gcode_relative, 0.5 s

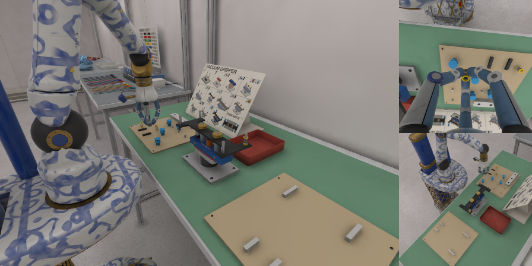R 341 195 951, 0 0 -100, 42 91 0, 8, tips 0 -11 146, 10 5 145, -11 7 146. Base. Camera 92 -544 1269, 49 75 -44, 83 -56 -1

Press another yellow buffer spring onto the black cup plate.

G91 G1 X15.1 Y-90.3 Z83.9 A0.3 B0.1 C1.3 S0.0
M100 (index) 0.4 1.4 0.7
